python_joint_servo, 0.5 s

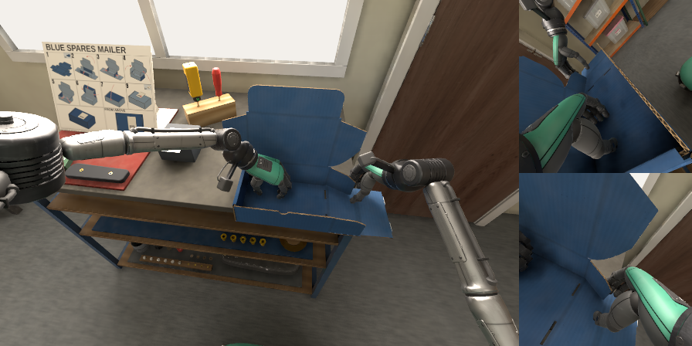R joints 22 20 -12 97 28 -71 20, 550 -179 801, -5 28 -96, 100 0 -5, 42, tips 15 18 124, 21 76 125, 4 75 125, -12 76 122, -27 78 109. L joints 84 32 -106 77 116 -37 -66, 532 47 778, 14 0 -99, 0 100 0, 41, tips 15 -19 125, 21 -75 125, 4 -75 125, -13 -76 122, -27 -78 109. Torso joints 254. Base. Head 8 41. Camera 129 12 1306, 67 10 -74, 14 -99 -2
right.servo_j([0.381, 0.346, -0.204, 1.697, 0.489, -1.239, 0.343])
right.gripper.move(0.042)
right.move_thumb(0.015, 0.018, 0.124)
right.move_index(0.021, 0.076, 0.125)
right.move_middle(0.004, 0.075, 0.125)
right.move_ring(-0.012, 0.076, 0.122)
right.move_little(-0.027, 0.078, 0.109)
left.servo_j([1.468, 0.557, -1.845, 1.339, 2.033, -0.651, -1.150])
left.gripper.move(0.041)
left.move_thumb(0.015, -0.019, 0.125)
left.move_index(0.021, -0.075, 0.125)
left.move_middle(0.004, -0.075, 0.125)
left.move_ring(-0.013, -0.076, 0.122)
left.move_little(-0.027, -0.078, 0.109)
torso.move(0.254)
base.move(0.000, 0.000, 0.000)
head.move(0.139, 0.720)

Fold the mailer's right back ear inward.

right.servo_j([0.179, 0.290, -0.249, 1.907, 0.365, -1.076, 0.434])
right.move_middle(0.004, 0.074, 0.125)
left.servo_j([1.461, 0.538, -1.866, 1.313, 2.015, -0.651, -1.143])
left.gripper.move(0.043)
left.move_index(0.022, -0.078, 0.127)
head.move(0.139, 0.718)
